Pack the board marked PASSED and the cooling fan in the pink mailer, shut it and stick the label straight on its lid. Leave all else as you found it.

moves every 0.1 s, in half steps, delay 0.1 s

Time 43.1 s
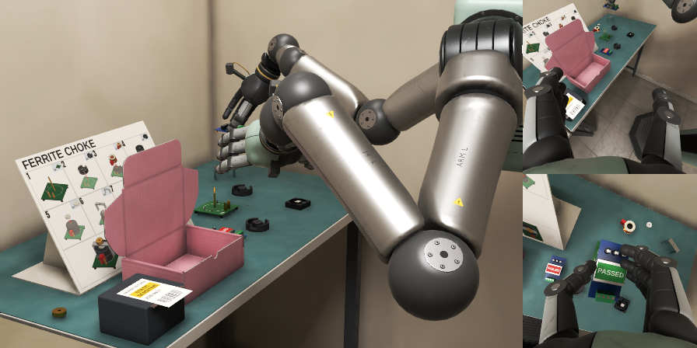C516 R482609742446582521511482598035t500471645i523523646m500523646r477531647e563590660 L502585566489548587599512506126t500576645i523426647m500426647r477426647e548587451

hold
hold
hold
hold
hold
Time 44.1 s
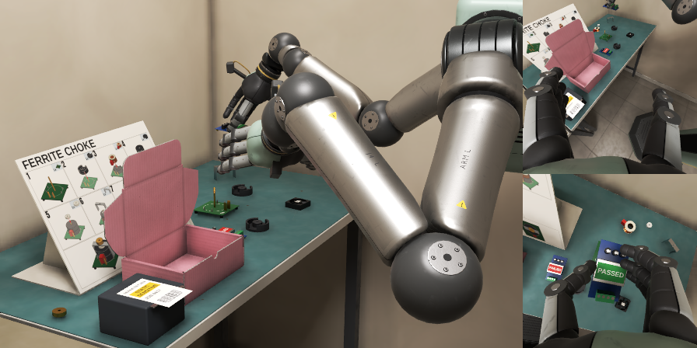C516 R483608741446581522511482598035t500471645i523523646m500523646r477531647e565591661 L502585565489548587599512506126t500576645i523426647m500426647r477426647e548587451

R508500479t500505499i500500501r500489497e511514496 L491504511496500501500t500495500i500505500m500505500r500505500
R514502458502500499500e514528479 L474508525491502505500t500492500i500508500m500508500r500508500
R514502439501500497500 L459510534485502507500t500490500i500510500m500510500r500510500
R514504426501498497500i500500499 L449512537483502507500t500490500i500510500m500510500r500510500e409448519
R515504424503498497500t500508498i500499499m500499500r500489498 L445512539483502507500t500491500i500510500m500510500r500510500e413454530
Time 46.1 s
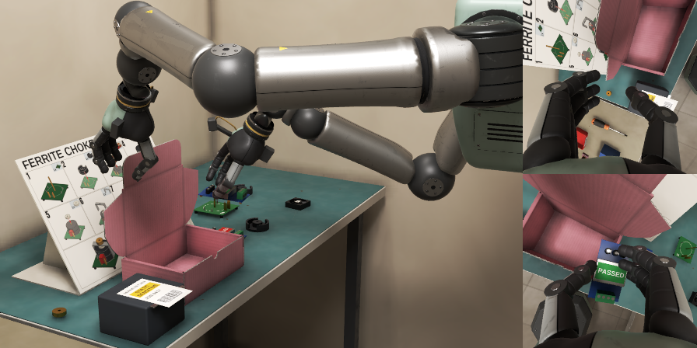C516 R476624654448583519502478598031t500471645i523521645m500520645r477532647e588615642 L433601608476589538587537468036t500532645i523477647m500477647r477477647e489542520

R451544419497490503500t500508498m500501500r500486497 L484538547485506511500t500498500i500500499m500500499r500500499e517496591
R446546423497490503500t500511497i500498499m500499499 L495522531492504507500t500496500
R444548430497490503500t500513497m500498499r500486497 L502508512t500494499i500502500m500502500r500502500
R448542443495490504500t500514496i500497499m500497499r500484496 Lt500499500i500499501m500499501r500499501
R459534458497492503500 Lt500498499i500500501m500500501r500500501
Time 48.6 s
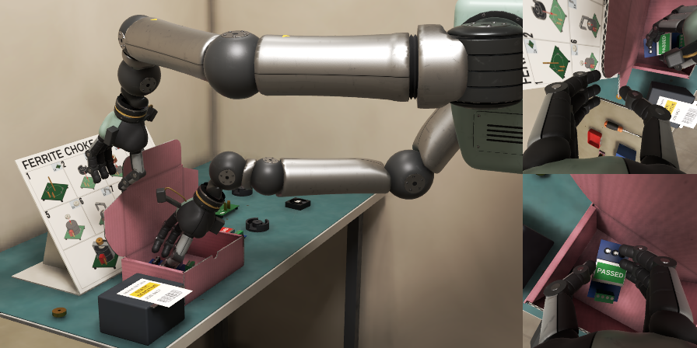C516 R450655629444582510491482598035t500470645i523522645m500522645r477531647e574610628 L428609619471591529582539458027t500523645i523478647m500478647r477478647e492541539

R501524502t500509498r500488497
R503518501t500506499i500501501m500501501r500489498
R504514499t500504499i500501500m500501500r500491498 L504498499
R504508501t500501500r500497500
Rt500499500r500499500
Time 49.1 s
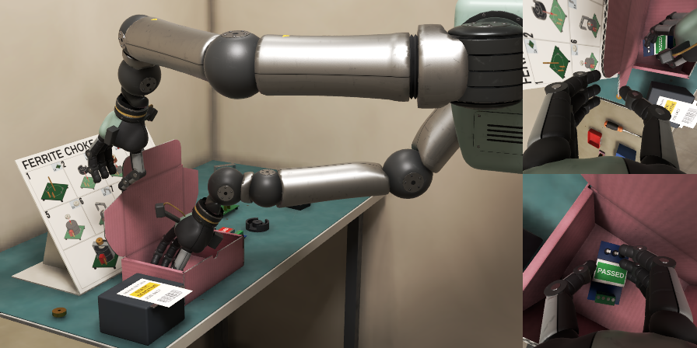C516 R450662629443582510491482598034t500470645i523522646m500522646r477532647e573609627 L428609619471591529582539458027t500523645i523478647m500478647r477478647e492541538

R503506501r500500501
Rt500499500i500501500m500501500r500501500
R504504501t500499500i500502500m500502500
Rt500497500i500504500m500504501r500503500
Rt500493499i500509500m500511501r500506499
Rt500493500i500512501m500517502r500508500
Rm500518502r500505500
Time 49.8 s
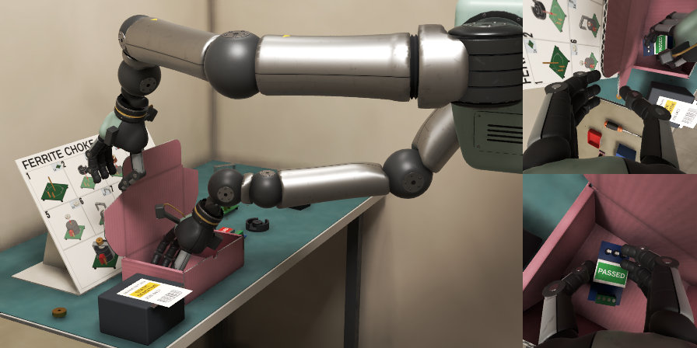C516 R450663629443582510491482598040t500467645i523526646m500525645r477536647e573609627 L428609619471591529582539458027t500523645i523478647m500478647r477478647e492541539

Ri500506501m500514501r500501500
R504498501m500503500r500498500
R506478498m500497500r500497500e498496507
R508452498t500498500i500501500m500495500r500497500e501498508
R515426493m500496500e506502506
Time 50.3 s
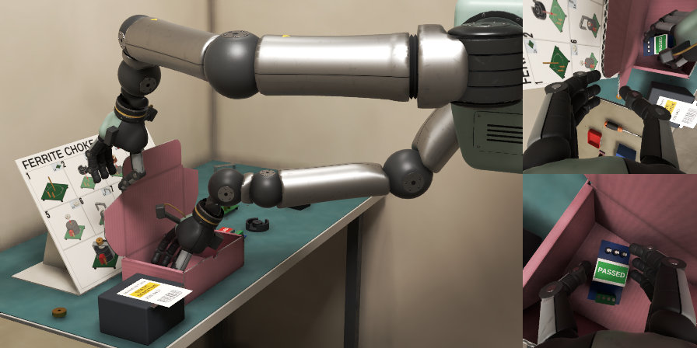C516 R450662630444582510491482598061t500462645i523536647m500541647r477539647e574609628 L428609619471591529582539458027t500523645i523478647m500478647r477478647e492541538

R527414491t500498500i500503500m500499500r500500499e511506507
R542420512500502500500t500496500i500505500m500503500r500504500
R555438541501504502500t500496500r500504500
R564460570503506501500
R565476586503508501500
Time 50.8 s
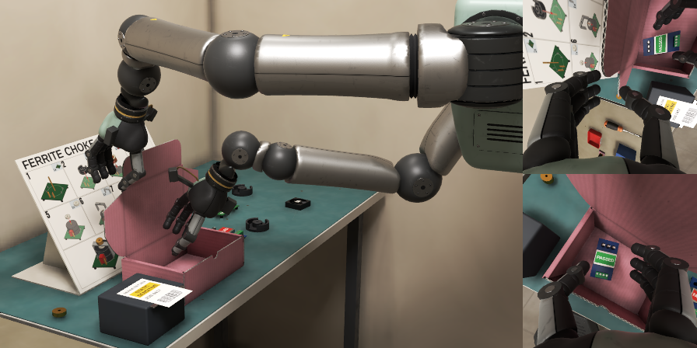C516 R458642632443582511493482598063t500459645i523540647m500539647r477540647e580613632 L428609619471591529582539458027t500523645i523478647m500478647r477478647e492541538

R564486593503510501500
R562488594503510501500
R560488594503510501500
R558492595501510502500
R556494595501512502500
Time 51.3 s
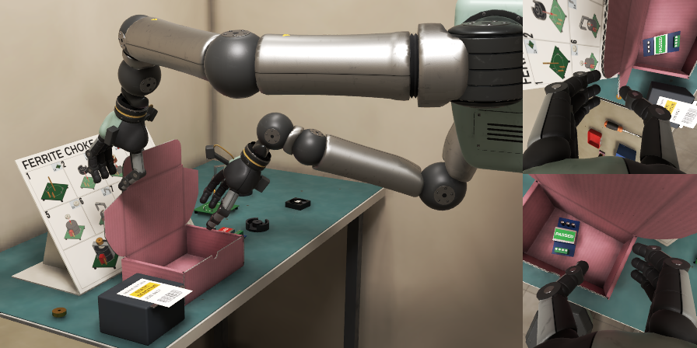C516 R475638657443580517501480598065t500458645i523541647m500540647r477541647e594619637 L428609619471591529582539458027t500523645i523478647m500478647r477478647e492541539

R554498596503512501500
R552500597503512501500
R551504599501512502500
R548508598500512500500e503500501
R546510599500514500500
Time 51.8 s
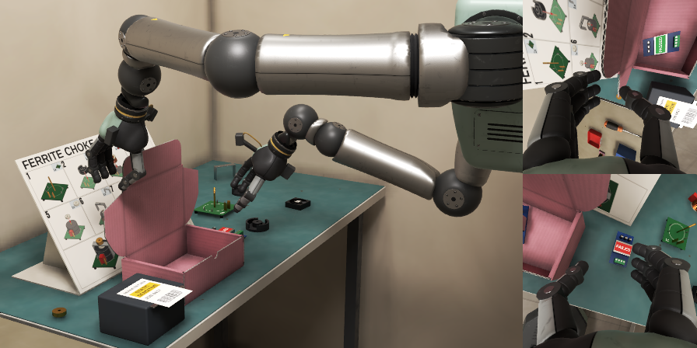C516 R490638684444579524512479597065t500458645i523541647m500540647r477541647e600621634 L428609619471591529582539458027t500523645i523478647m500478647r477478647e492541539

R547514600501514502500
R547518600501512502500
R548520598501512502500
R548522596501512502500
R548522596501512502500
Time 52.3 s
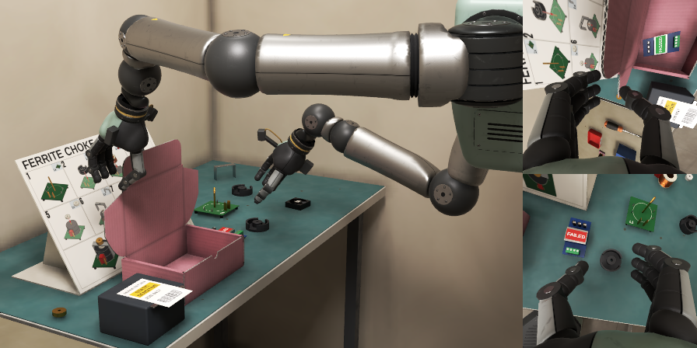C516 R503643711447579530523480595065t500458645i523541647m500540647r477541647e598621634 L428609619471591529582539458027t500523645i523478647m500478647r477478647e492541539

R548524598500510500500
R550526597500510500500e493490549
R550528595500510500500
R550528591500510500500
R548526585501508502500
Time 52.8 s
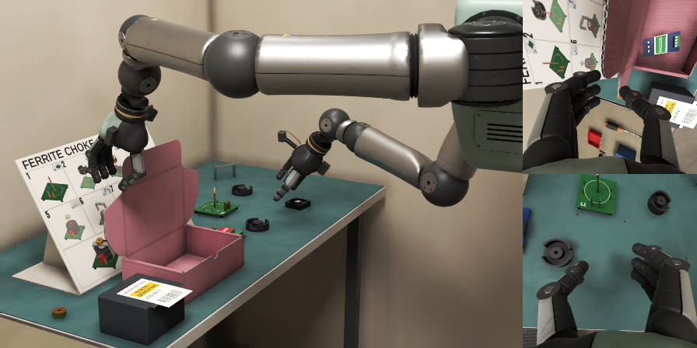C516 R517652740449579535533481592065t500458645i523541647m500540647r477541647e595617646 L428609619471591529582539458027t500523645i523478647m500478647r477478647e492541539

R540520571501508502500
R529514550500506500500
R516506524
hold
R501496497
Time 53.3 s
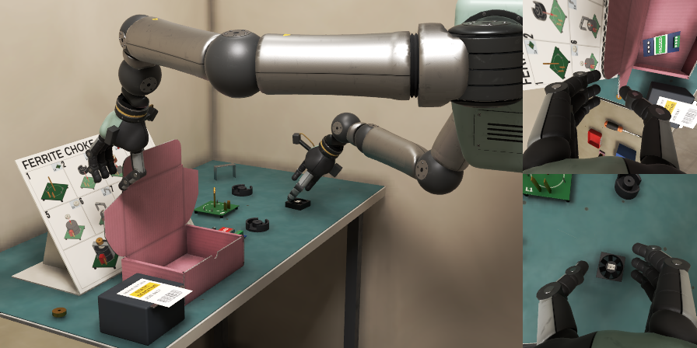C516 R525656754451579537538481591065t500458645i523541647m500540647r477541647e595615653 L428609619471591529582539458027t500523645i523478647m500478647r477478647e492541538

hold
hold
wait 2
R501496496
hold
R501498496
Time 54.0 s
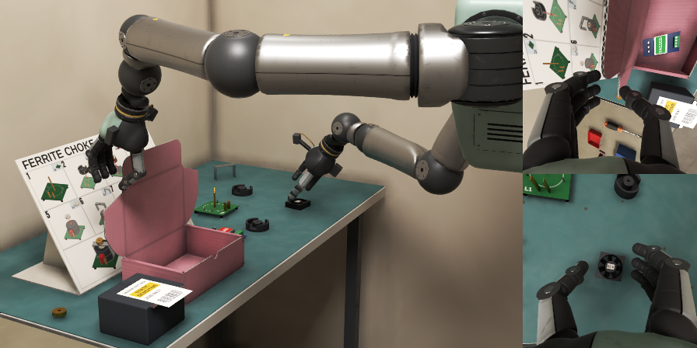C516 R525656754451579537538481591065t500458645i523541647m500540647r477541647e595615653 L428609619471591529582539458027t500523645i523478647m500478647r477478647e492541539

hold
hold
R496502508t500501500i500499500m500499500r500499500
R490510516t500505500i500498500m500498500r500498500
R492518513t500501500i500499500m500499500r500499500
R497524505t500503500i500498500m500498500r500498500
